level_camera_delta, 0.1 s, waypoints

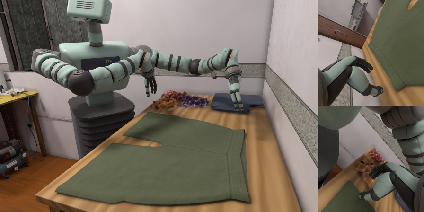R -52 257 997, 0 100 1, 36 0 93, 50, tips 13 8 105, 17 70 105, 4 70 105. L 295 257 742, 29 96 -8, 27 0 96, 50, tips 13 -8 104, 18 -71 105, 3 -71 105. Base. Camera 1160, -1 31 95, 100 4 0

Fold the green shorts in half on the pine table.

R500519501499500500501t500500500i500499500m500500500 L500518501499500499501i500499500m500500500 B501500500
